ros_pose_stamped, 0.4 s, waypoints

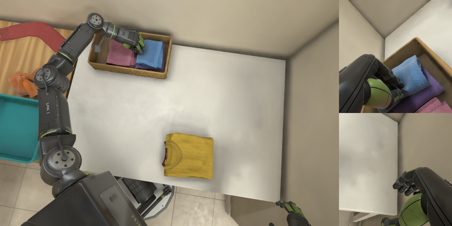R 480 -350 188, -4 6 -100, 91 41 -1, 60, tips 15 9 124, 21 84 125, 4 85 125, -12 85 122, -28 87 110. L 496 515 70, 23 -27 -94, -63 69 -35, 0, tips 16 -38 124, 22 -52 126, 5 -51 125, -12 -47 122, -27 -49 109. Base. Camera 327 60 897, 11 15 -98, 79 -62 0
right_pose: {position: {x: 0.4803, y: -0.3503, z: 0.1880}, orientation: {x: -0.544, y: -0.839, z: -0.015, w: 0.031}}
right_gripper: {position: 0.0604}
right_thumb: {thumb_x: 0.0153, thumb_y: 0.0092, thumb_z: 0.1241}
right_index: {index_x: 0.0208, index_y: 0.0845, index_z: 0.1252}
right_middle: {middle_x: 0.0039, middle_y: 0.0847, middle_z: 0.1253}
right_ring: {ring_x: -0.0123, ring_y: 0.0848, ring_z: 0.1219}
right_little: {little_x: -0.0278, little_y: 0.0869, little_z: 0.1096}
left_pose: {position: {x: 0.4957, y: 0.5149, z: 0.0698}, orientation: {x: -0.357, y: 0.917, z: -0.169, w: 0.062}}
left_gripper: {position: 0.0000}
left_thumb: {thumb_x: 0.0159, thumb_y: -0.0376, thumb_z: 0.1245}
left_index: {index_x: 0.0218, index_y: -0.0519, index_z: 0.1262}
left_middle: {middle_x: 0.0045, middle_y: -0.0506, middle_z: 0.1254}
left_ring: {ring_x: -0.0123, ring_y: -0.0471, ring_z: 0.1217}
left_little: {little_x: -0.0274, little_y: -0.0488, little_z: 0.1087}
base: {forward: 0.0000, left: 0.0000, turn_left: 0.000}

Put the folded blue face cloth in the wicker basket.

right_pose: {position: {x: 0.4802, y: -0.3502, z: 0.1881}, orientation: {x: -0.544, y: -0.839, z: -0.016, w: 0.032}}
right_gripper: {position: 0.0602}
right_thumb: {thumb_x: 0.0152, thumb_y: 0.0091, thumb_z: 0.1238}
right_index: {index_x: 0.0207, index_y: 0.0843, index_z: 0.1252}
right_middle: {middle_x: 0.0039, middle_y: 0.0847, middle_z: 0.1257}
right_ring: {ring_x: -0.0128, ring_y: 0.0841, ring_z: 0.1213}
right_little: {little_x: -0.0277, little_y: 0.0869, little_z: 0.1096}
left_pose: {position: {x: 0.4879, y: 0.5229, z: 0.0731}, orientation: {x: -0.356, y: 0.914, z: -0.184, w: 0.068}}
left_thumb: {thumb_x: 0.0229, thumb_y: -0.0856, thumb_z: 0.0930}
left_index: {index_x: 0.0175, index_y: -0.0216, index_z: 0.1095}
left_middle: {middle_x: 0.0051, middle_y: -0.0361, middle_z: 0.1168}
left_ring: {ring_x: -0.0123, ring_y: -0.0470, ring_z: 0.1217}
left_little: {little_x: -0.0275, little_y: -0.0492, little_z: 0.1087}
base: {forward: 0.0001, left: 0.0000, turn_left: 0.000}
